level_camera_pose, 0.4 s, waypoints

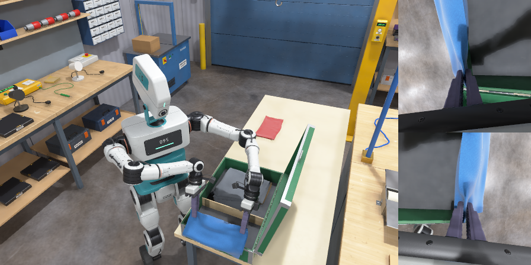R -67 1159 969, -6 94 -34, -42 -33 -85, 8. L 157 1159 866, -21 92 -35, 40 40 82, 7. Base. Camera 1319, -2 57 82, 100 4 0
R483790492494594466458467415008 L539790467479592465540540582007 B500500500

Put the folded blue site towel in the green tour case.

R488802502496595470457471414005 L544802478482594472542533585006
